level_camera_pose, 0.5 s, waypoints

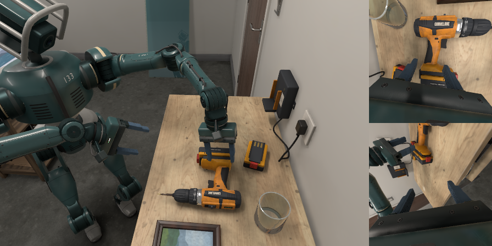R -165 541 549, 78 54 32, -47 84 -27, 83. L 101 589 511, 14 97 -22, -94 20 28, 64. Camera 695, -2 65 76, 100 3 0
R459635387578554532453584473083 L525647378514597478406520528064

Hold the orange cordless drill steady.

R459635387578554532453584472083 L525653376514597478406520529064
